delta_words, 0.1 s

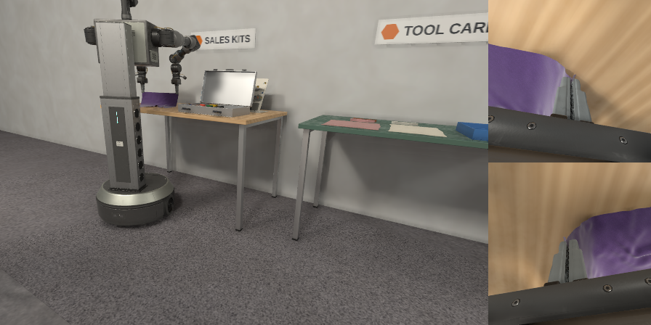R -597 89 2422, 0 100 -1, -9 -1 -100, 2. L -912 90 2451, 0 100 -1, 9 1 100, 2. Base. Camera 1007, 1 28 96, 100 -4 0

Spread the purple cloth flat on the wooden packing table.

R right 2 down 33 away 36 tipaway 4 tipright 1 close 2 L right 4 down 33 away 36 tipaway 4 close 2 B500500500
